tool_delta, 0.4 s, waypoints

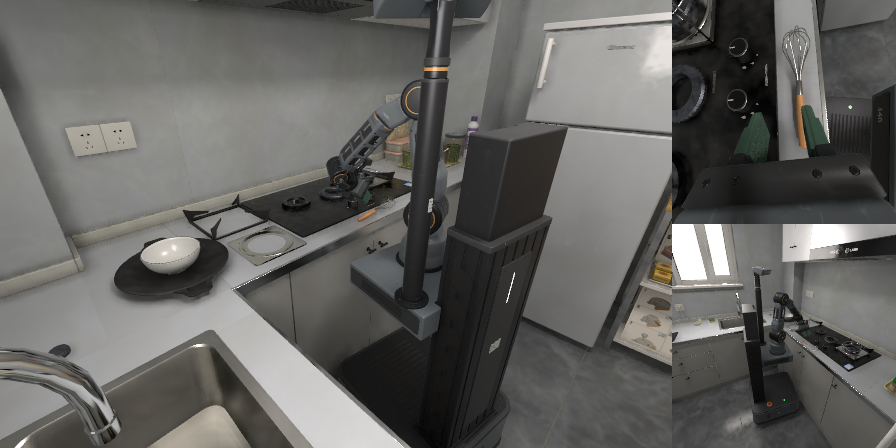R 88 431 1127, 45 69 57, 75 5 -66, 42. Base. Camera 512, -1 44 90, 100 1 0

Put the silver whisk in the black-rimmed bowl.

R499514498492502501500 B500500500
